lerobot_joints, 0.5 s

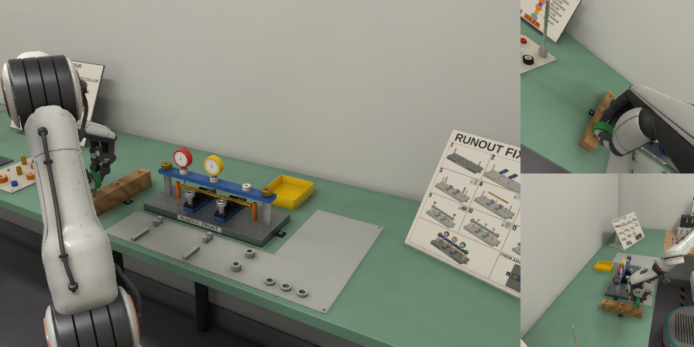R joints -56 21 89 -55 62 58, 510 490 92, 0 1 -100, 100 0 0, 12, tips 21 50 176, 34 83 178, 8 84 178, -14 57 87, -30 57 78. Torso joints 373. Base. Camera -307 -487 651, 79 45 -42, 49 -87 0
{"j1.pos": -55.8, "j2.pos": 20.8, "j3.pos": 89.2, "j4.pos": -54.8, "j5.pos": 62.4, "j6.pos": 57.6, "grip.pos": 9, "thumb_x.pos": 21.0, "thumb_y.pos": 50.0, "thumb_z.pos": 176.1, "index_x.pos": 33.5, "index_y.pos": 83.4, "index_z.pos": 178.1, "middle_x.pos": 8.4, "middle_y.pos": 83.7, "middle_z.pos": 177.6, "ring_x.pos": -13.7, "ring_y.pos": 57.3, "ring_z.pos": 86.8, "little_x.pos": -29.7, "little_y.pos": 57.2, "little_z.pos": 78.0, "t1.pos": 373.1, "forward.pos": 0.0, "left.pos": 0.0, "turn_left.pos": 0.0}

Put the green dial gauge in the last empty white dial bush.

{"j1.pos": -51.8, "j2.pos": 14.3, "j3.pos": 85.5, "j4.pos": -52.1, "j5.pos": 69.9, "j6.pos": 44.1, "grip.pos": 0, "thumb_x.pos": 23.9, "thumb_y.pos": 71.3, "thumb_z.pos": 168.5, "index_x.pos": 31.5, "index_y.pos": 71.6, "index_z.pos": 174.2, "middle_x.pos": 7.9, "middle_y.pos": 73.5, "middle_z.pos": 172.9, "ring_x.pos": -14.6, "ring_y.pos": 58.9, "ring_z.pos": 81.1, "little_x.pos": -29.8, "little_y.pos": 58.8, "little_z.pos": 73.5, "t1.pos": 373.1, "forward.pos": 0.1, "left.pos": 0.1, "turn_left.pos": 0.0}
